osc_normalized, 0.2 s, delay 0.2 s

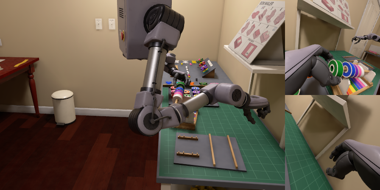R 410 -310 217, 42 0 -91, 88 25 41, 30, tips 15 24 124, 22 69 125, 5 69 126, -11 40 66, -27 38 59. L 331 321 142, -32 -77 -55, -82 52 -26, 52, tips 15 -13 124, 23 -80 125, 5 -80 125, -12 -43 55, -28 -40 51. Base. Camera -234 -1056 670, 20 90 -38, 98 -22 0

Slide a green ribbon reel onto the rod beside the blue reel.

[0.000, 0.000, 0.000, 0.000, 0.000, 0.000, 0.38, 0.000, 0.000, 0.000, 0.000, 0.000, 0.000, 0.000, 0.000, 0.000, 0.000, 0.000, 0.000, 0.000, 0.000, 0.000, -0.048, -0.095, -0.019, 0.002, 0.008, -0.012, 0.22, 0.000, 0.000, 0.000, 0.000, 0.000, 0.000, 0.000, 0.000, 0.000, 0.000, 0.000, 0.000, 0.000, 0.000, 0.000, 0.000, 0.000, 0.000]
